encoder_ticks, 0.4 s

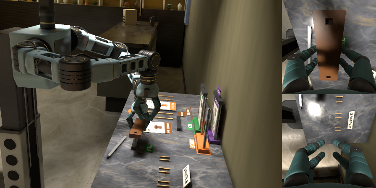R joints 91 41 -90 96 -91 89 -124, 507 -164 319, 4 0 -100, 100 -2 4, 20, tips 18 -18 131, 19 18 131, -19 18 131, -19 -18 131. L joints 70 38 -98 95 71 -71 -122, 449 144 117, 0 0 -100, 100 -7 0, 51, tips 18 33 130, 19 -34 131, -19 -34 131, -19 33 131. Torso joints 793. Base. Camera 572 -1216 782, -8 94 -34, 99 11 5
3087,2514,1025,3136,1016,3064,636,20,18,-18,131,19,18,131,-19,18,131,-19,-18,131,2839,2483,928,3134,2857,1240,657,51,18,33,130,19,-34,131,-19,-34,131,-19,33,131,793,0,0,2048

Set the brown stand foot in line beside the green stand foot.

3087,2514,1025,3137,1016,3064,637,20,18,-17,131,19,18,131,-19,18,131,-19,-18,131,2840,2485,929,3137,2857,1239,658,36,18,8,123,19,4,117,-19,4,117,-19,-4,117,793,0,107,2047
